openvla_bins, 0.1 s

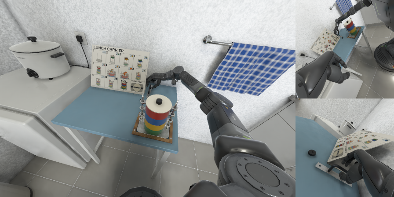R 20 -95 745, -49 59 65, -85 -49 -19, 26, tips 15 26 124, 23 68 125, 6 68 126, -10 40 66, -22 39 60. L -469 95 107, -7 74 67, -70 44 -56, 5, tips 15 -32 124, 15 -62 126, 6 -43 74, -10 -40 66, -22 -39 59. Base. Head -31 35. Camera 1281, 8 -74 -67

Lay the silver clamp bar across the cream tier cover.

128 128 128 128 128 128 70 128 128 128 128 128 128 128 128 128 128 128 128 128 128 128 128 128 128 128 128 128 15 128 128 128 128 128 128 128 128 128 128 128 128 128 128 128 128 128 128 128 128
